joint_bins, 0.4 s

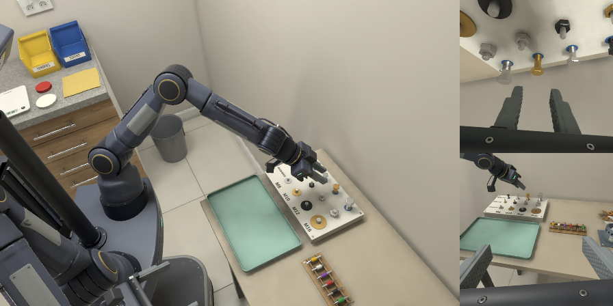R joints 58 -26 -5 140 62 75 48, 296 -270 263, 80 49 -34, 54 -84 6, 110. L joints -12 50 0 76 -53 19 40, 715 83 121, 69 -12 -72, 18 98 0, 33. Torso joints 515. Base. Camera 471 -577 1023, -3 66 -75, 99 -8 -11

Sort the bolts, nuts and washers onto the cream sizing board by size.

128 128 129 128 128 128 128 255 113 78 120 180 127 131 138 75 128 128 128 128
